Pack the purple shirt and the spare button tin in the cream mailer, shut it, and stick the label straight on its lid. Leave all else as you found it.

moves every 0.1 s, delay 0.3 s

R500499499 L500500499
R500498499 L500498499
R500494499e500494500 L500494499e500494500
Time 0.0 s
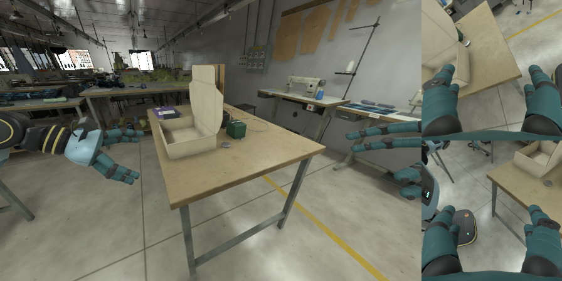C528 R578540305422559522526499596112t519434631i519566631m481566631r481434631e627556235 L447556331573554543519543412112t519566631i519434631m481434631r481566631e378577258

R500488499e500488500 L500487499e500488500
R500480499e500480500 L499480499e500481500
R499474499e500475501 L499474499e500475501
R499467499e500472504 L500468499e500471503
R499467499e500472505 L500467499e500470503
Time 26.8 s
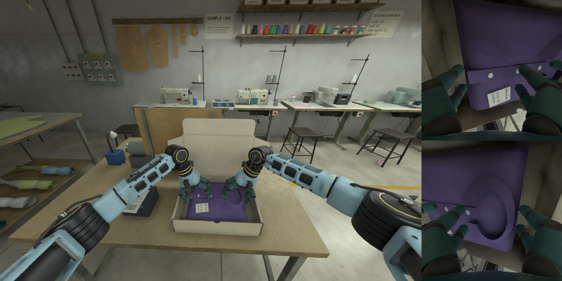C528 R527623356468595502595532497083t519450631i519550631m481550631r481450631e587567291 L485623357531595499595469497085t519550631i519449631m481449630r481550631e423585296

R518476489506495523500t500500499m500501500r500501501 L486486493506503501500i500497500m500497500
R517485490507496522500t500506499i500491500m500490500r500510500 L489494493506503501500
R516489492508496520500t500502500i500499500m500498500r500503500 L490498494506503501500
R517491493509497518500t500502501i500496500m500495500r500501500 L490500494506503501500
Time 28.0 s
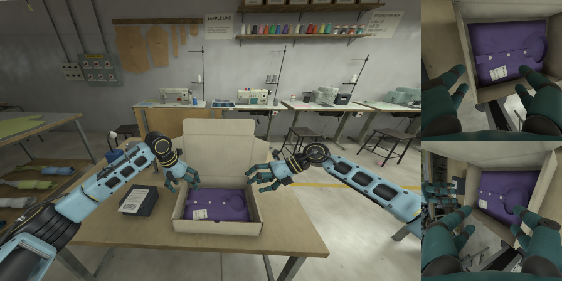C528 R543600351426565517568571518064t519461631i519541631m481541631r481461631e613570270 L474608353529595513595474483083t519550631i519450631m481450631r481550631e409581292

R533496496518502504500 L489499492508504501500
R533497496517502503500 L489498493507504501500
R532498496517503501500 L489499493507503502500
R532499496516503499500 L489499493507503502500
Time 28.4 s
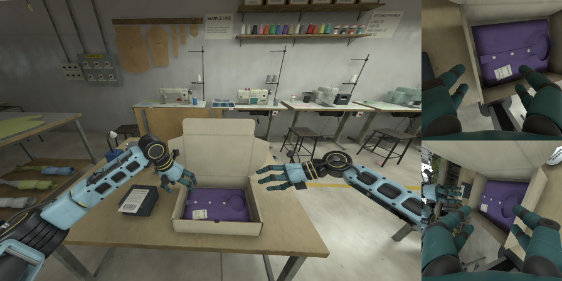C528 R554598350421553530561573532064t519460631i519540631m481540631r481460631e620572259 L470608351528594521594477477083t519550631i519450631m481450631r481550631e403581288

R534500496516504497500 L489498493507503501500
R536502495516504496500 L489498492507504501500
R537504493516504494500 L489498492508504501500
R538505493515504492500 L489497492508504502500
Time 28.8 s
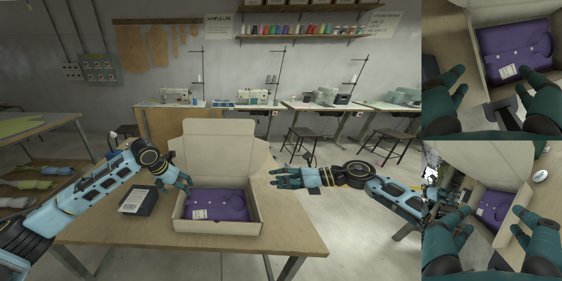C528 R563597349421546540561567542064t519460631i519540631m481540631r481460631e622572252 L467607350527592527594480473083t519550631i519450631m481450631r481550631e399582285

R537506492514504491500 L489497492508504502500
R536508492512505489500 L489498492507504501500
R535510491510505488500 L490497492507503501500
R535512490509504486500 L490497492507503501500
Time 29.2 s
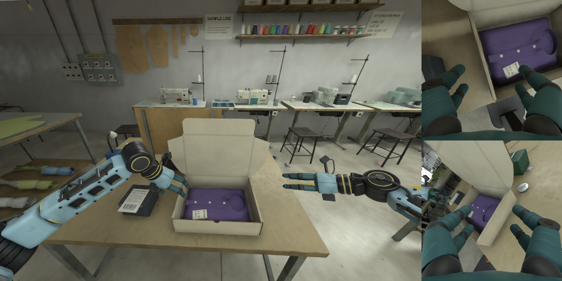C528 R576598348426542551566555551064t519460631i519540631m481540631r481460631e625570244 L464606348528590534593484467083t519550631i519450631m481450631r481550631e394581281

R536513489507504485500 L490497492508503501500
R537516487505504484500 L489497492508504501500
R537517485503504482500 L490497492508504502500
R535518484501504482500 L490496492507504502500
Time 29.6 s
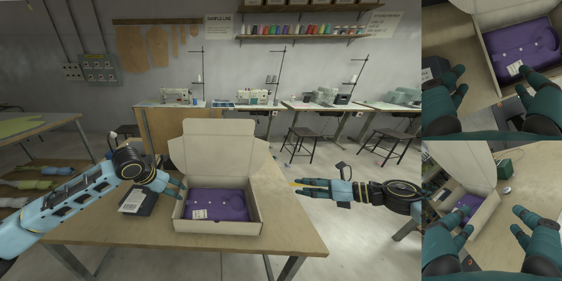C528 R588602346434544561575540553064t519460631i519540631m481540631r481460631e627566237 L461606346528587540592488462083t519550631i519450631m481450631r481550631e390581276

R532518484499504483500 L491496492506503501500
R533521481496504482500 L491496492507503501500
R536524478493504479500 L491496492507503501500
R535523477492503480500 L492497492507503501500
